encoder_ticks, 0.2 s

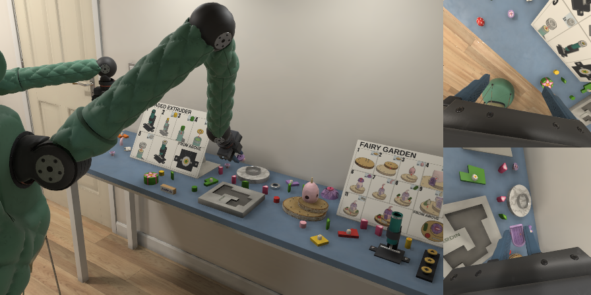R joints -6 135 -34 124 27 -24 31, 599 -715 174, 62 -34 -71, 61 -36 70, 27. L joints 96 13 -83 89 96 -98 76, 763 -146 272, 0 0 -100, 0 -100 0, 110. Torso joints 580. Base. Camera -906 -749 795, 93 6 -36, 7 -100 2
1983,3580,1658,3453,2358,1778,2401,27,3144,2198,1099,3059,3137,934,2918,110,580,0,0,2048

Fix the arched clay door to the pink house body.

1999,3579,1612,3439,2283,1799,2342,25,3144,2198,1099,3059,3137,934,2918,110,580,0,0,2048
